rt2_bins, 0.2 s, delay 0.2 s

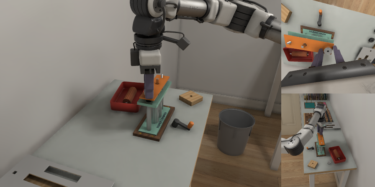R 722 239 145, 0 0 -100, -55 83 0, 33. Base. Camera 449 726 451, 46 -74 -49, -86 -51 -2

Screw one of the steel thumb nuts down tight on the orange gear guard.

0 128 128 128 128 128 129 255 128 128 128
